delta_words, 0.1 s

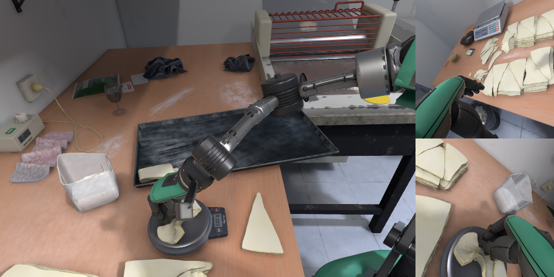R -113 492 363, 0 100 2, -95 -1 30, 0, tips 14 58 121, 22 58 126, 3 53 127, -13 49 122, -27 49 110. L 172 286 35, 0 100 0, 75 0 66, 96, tips 15 12 123, 21 -106 124, 4 -106 125, -13 -107 122, -28 -104 102. Camera 1388, -4 60 80, 100 7 0

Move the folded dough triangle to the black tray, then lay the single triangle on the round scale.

R right 1 down 2 tipaway 0t503511494i498483494m501489494r500498499l499500500 L right 0
